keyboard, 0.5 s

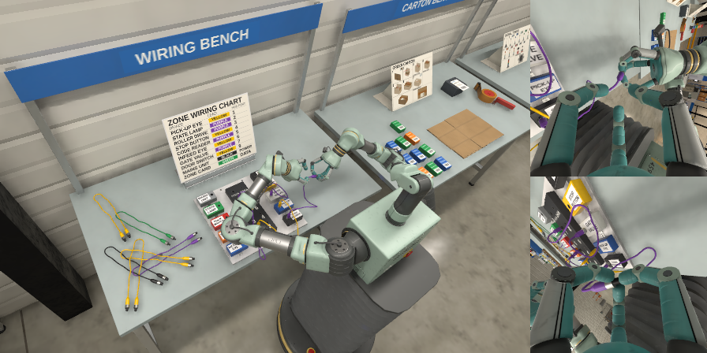R 343 1183 977, -52 77 -37, 82 32 -48, 10, tips 0 -15 131, 9 4 129, -12 8 131. L 263 1101 927, 62 66 41, 31 -69 65, 34, tips 0 25 147, 21 -13 147, -22 -12 147. Base. Camera 1332, 7 77 63, 100 -9 0

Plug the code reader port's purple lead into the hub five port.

R> x10 L> d17 f8 w12 i8 e6 j1
